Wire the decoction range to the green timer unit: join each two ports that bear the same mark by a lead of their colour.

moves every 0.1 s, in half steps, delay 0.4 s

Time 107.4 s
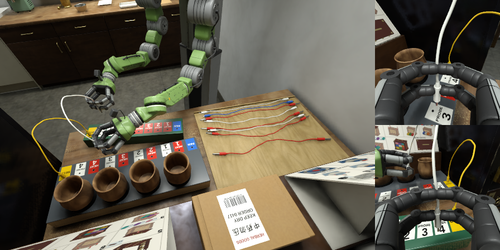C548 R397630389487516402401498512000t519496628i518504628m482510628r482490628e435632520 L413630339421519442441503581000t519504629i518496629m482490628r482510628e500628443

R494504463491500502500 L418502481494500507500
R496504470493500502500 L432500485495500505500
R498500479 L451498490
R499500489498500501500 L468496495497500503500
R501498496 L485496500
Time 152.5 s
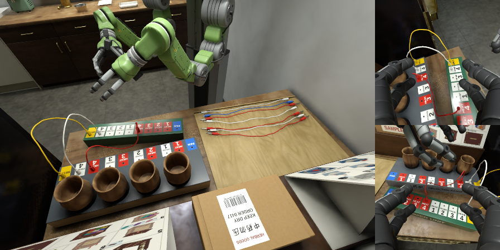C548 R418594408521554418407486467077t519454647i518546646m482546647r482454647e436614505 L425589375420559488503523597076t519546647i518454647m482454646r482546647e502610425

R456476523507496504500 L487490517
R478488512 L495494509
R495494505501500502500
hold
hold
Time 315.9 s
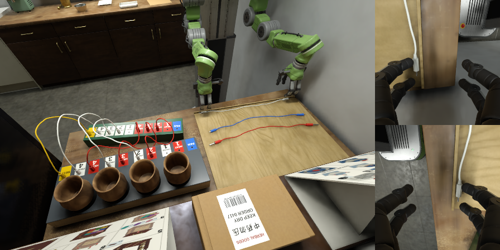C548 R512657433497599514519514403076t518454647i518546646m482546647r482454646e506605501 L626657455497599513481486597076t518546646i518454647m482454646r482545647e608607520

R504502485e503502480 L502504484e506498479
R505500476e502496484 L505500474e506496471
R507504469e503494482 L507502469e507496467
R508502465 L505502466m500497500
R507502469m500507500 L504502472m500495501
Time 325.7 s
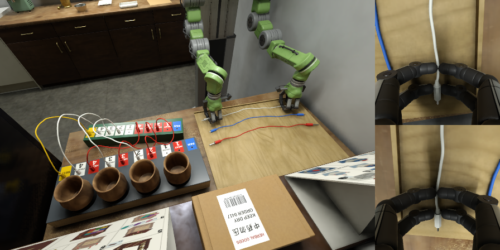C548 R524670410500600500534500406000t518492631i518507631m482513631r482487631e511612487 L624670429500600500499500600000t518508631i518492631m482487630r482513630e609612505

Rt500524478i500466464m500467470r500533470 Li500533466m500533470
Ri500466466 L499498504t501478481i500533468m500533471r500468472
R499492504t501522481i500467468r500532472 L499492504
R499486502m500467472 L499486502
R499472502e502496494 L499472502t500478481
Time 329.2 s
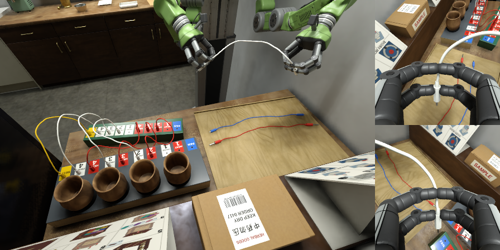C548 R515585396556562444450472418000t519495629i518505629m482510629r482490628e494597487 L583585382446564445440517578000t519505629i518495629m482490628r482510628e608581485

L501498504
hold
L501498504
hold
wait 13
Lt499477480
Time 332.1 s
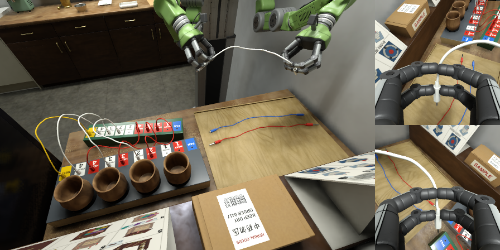C548 R515585396556561444450472418000t519495629i518505629m482510629r482490628e494597487 L583585383446564445440517578000t517505629i518495630m482490628r482510628e608581485

Lt501477479i500534465 B501498497
Lm500533471 B504489484
B509478468
B512471458
Lr500467472 B511473461
B506483476
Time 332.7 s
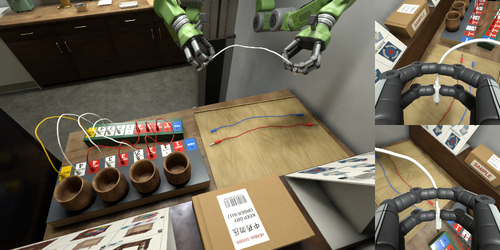C548 R513584396555562443449471419000t519495629i518505629m482510629r482490628e491597487 L580585382445563446441517579000t517505630i518495630m482490628r482510628e606581483

B504490486
Lr500467471 B508487479
B513478464
B514474458
B512479467
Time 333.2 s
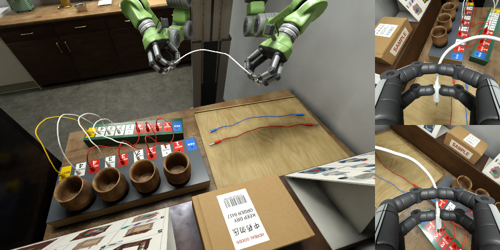C548 R480586393549561438440473425000t519495629i518505629m482510629r482490628e474597488 L546586371440565453451517585000t518505630i518495630m482490629r482510628e587581472

Li500535464 B508488482
B507489484
Lm500534470 B511483473
B516476461
B517477461
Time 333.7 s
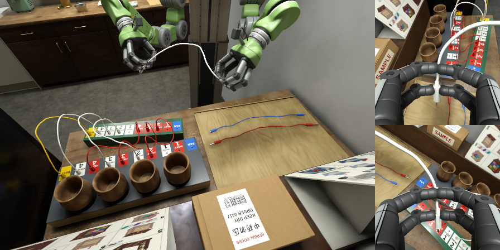C548 R454587393542561433432473432000t519495629i518505629m482510629r482490628e457597489 L516586364435565460460517590000t518505630i518494631m482490629r482509628e568581460

B512484474
hold
hold
hold
hold
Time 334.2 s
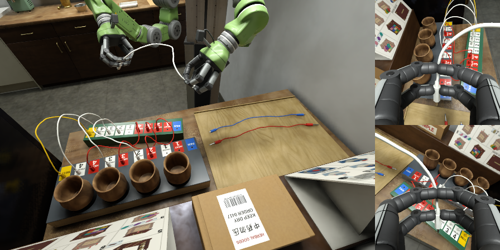C548 R430585397534562429425472440000t519495629i518505629m482510629r482490628e442597490 L489585361431564467470517594000t518505630i518494631m482490629r482510628e549581449

hold
hold
hold
hold
hold
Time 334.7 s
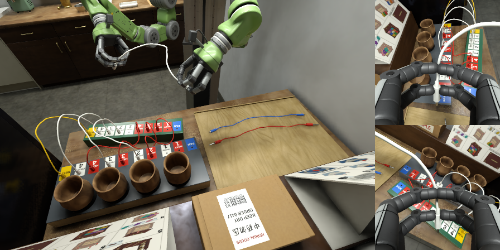C548 R433583399533561428425471440000t519495629i518505629m482510629r482490628e442597491 L493584363430563466470517594000t518505630i518494631m482490629r482510628e549581450

hold
Rt499523480
R504498501
hold
hold
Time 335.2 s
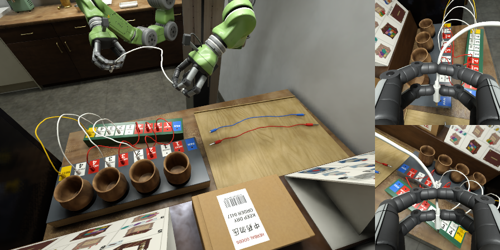C548 R430585397534561429425472440000t519495629i518505629m482510629r482490628e442597491 L489585362431564467470517594000t518505630i518494631m482490629r482510628e549581450

Rt501523480
hold
hold
Rt500523479 L503498503
hold
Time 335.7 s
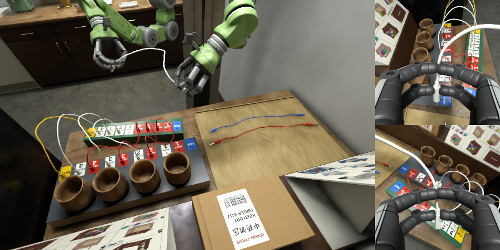C548 R430585397534562429425472440000t518495630i518505630m482510629r482490628e442597491 L490585362431564467470517594000t518505630i518494631m482490629r482510628e549581450

hold
hold
hold
hold
hold
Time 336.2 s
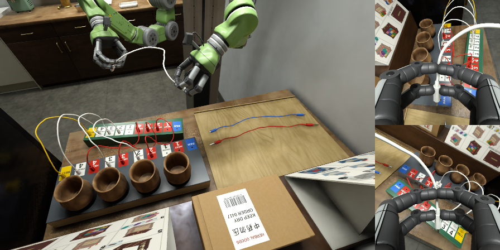C548 R431585397534561429425472440000t518495630i518505630m482510629r482490628e442597491 L490585362431564467470517594000t518505630i518494631m482490629r482510628e549581450

hold
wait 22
R502508501497502497500 L503508503499498504500
R501520498495506495500 L504520501498496508500
R497538495491512489500 L506538500499494512500
R496552493485516485500 L508552500497490518500
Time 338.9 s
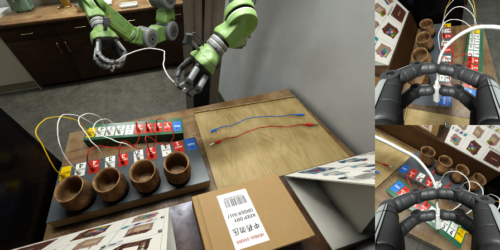C548 R431585397534561429425472440000t518495630i518505630m482510629r482490628e442597491 L490585362431564467470517594000t518505630i518494631m482490629r482510628e549581450

R494568490483520481500 L511570499495486524500
R495576488479524478500 L511578499494486527500
R494580492477526477500 L509584498494486527500
R495582495477526477500 L509584498494484527500
R497582497477524477500 L506586500494484527500
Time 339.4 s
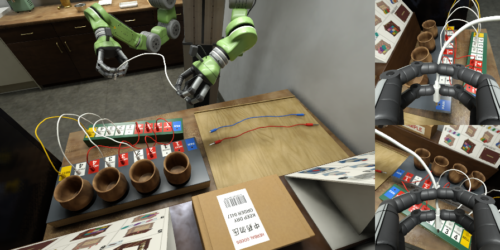C548 R429596395531551420416476452000t518495630i518505630m482510629r482490628e445609497 L491596361426554460461514591000t518505630i518494631m482490629r482510628e551594456

R496582499477524477500 L504584501494484529500
R496580501479524479500 L502582501494486527500
R496574501479524479500 L498578499494486527500
R498562493480520482500 L482566497493488523500
R499552483481516486500 L465552492493490519500
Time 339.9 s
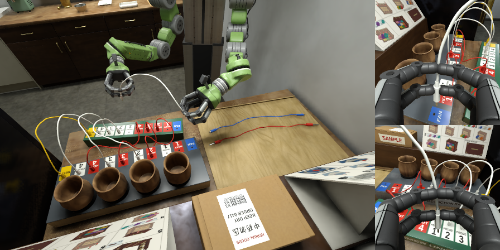C548 R428617392520528406404488476000t518495630i518505630m482510629r482490628e456625512 L492618360421532447447507584000t518505630i518494631m482490629r482510628e555613467

R499534466484510491500 L442532486491494516500
R500522456487504496500 L426522481492498512500
R502512455488502499500 L424512481493498509500
R503508461492500500500 L432506485494500507500
R503502474494500500500 L449502490495500505500
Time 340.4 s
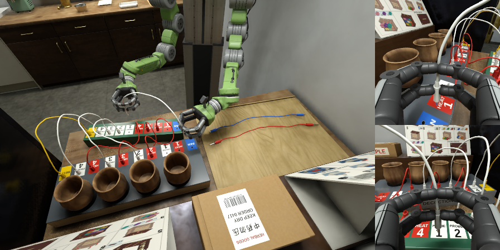C548 R427632388508511401400499492000t518495630i518505630m482510629r482490628e460632517 L485633358422514439438501579000t518505630i518494631m482490629r482510628e553623471

R504498485496500501500 L468498495
R504498493 L485498500
L497496503499500502500
hold
hold
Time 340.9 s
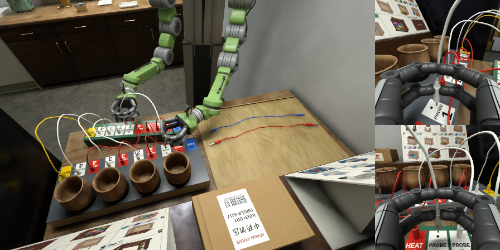C548 R427634379507503400400499493000t518495630i518505630m482510629r482490628e457634511 L470635353422507438438501578000t518505630i518494631m482490629r482510628e545622464

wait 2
L500498500
R499498502
hold
L499498502
hold
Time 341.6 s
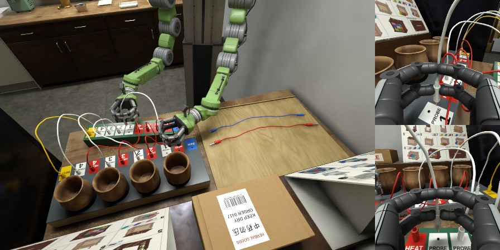C548 R427634378507503400400499493000t518495630i518505630m482510629r482490628e457634510 L469635353422506438438501578000t518505630i518494631m482490629r482510628e545622464

hold
hold
hold
hold
hold
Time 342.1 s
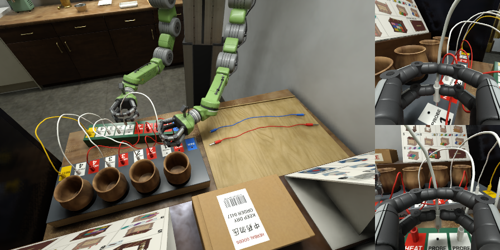C548 R427634378507503400400499493000t518495630i518505630m482510629r482490628e457634510 L469635353422506438438501578000t518505630i518494631m482490629r482510628e545622464

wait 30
R503510497 L505510491
R505522491498500499500 L507522481
R505526491 L508526479
R502522492 L506524485
R501516498 L504516495
R501510502 L501508502
R503506505 L501506504
R503508503 L501508504501500498500
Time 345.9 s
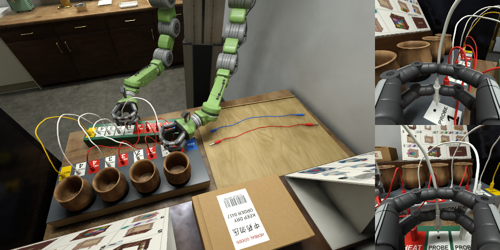C548 R427639376507502400400499493000t518495630i518505630m482510629r482490628e456635508 L470640349422506438438500578000t518505630i518494631m482490629r482510628e544621459

R502510501 L501512502
R500512500 L502512501
R501512502 L502510501501500498500
R501510502 L503510503501500496500
R501508502
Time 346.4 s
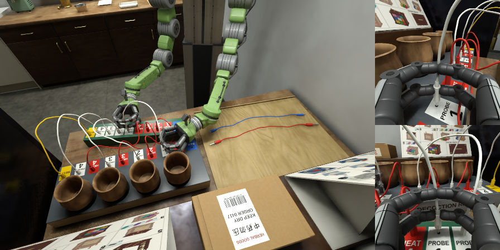C548 R427642376507502400400499493000t518495630i518505630m482510629r482490628e456636508 L470643349422507438438501578000t518505630i518494631m482490629r482510628e544621459

L503508503502500499500
hold
hold
hold
R504518501 L503516503
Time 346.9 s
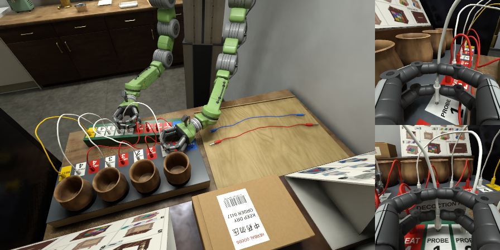C548 R427643376507502400400499493000t518495630i518505630m482510629r482490628e456636508 L470644349422508438438501578000t518505630i518494631m482490629r482510629e544621458

R504528501 L503528503503500497500
R504538501 L503534503
R504544501r500532471 L501540502
R504544499502500501500 L502538501499500502500
R503540497500500500500 L502536501499500504500r500467470
Rm500467470r500532470 L502528501t501476478
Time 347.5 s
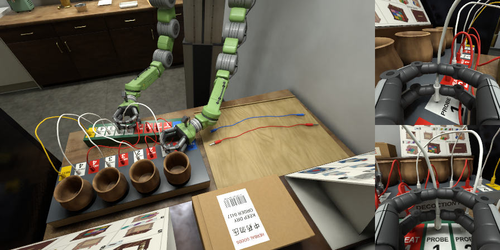C548 R427644377507501400400499493000t518495630i518505630m482510629r482490628e456637507 L470646349422508438438502578000t518505630i518494631m482490629r482510629e543621457

hold
hold
Li500535463
R503526497t501521482i500469471m500469474r500530474 L502526501
R503518497t500510491i500483486m500481487r500518487 L502520501
